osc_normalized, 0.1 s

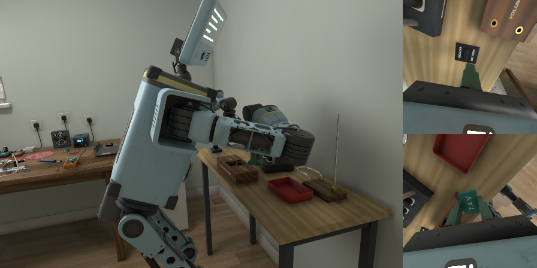R 382 -58 126, 6 5 -100, -66 -75 -8, 35. L 414 325 120, 6 7 -100, -100 -3 -6, 0. Base. Camera -84 -1029 506, 23 95 -23, 97 -25 -6

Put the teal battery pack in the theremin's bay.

[-0.005, 0.044, 0.000, 0.006, 0.004, -0.049, 1.00, 0.009, 0.005, -0.034, -0.008, 0.011, 0.007, 1.00, 0.000, 0.000, 0.000]
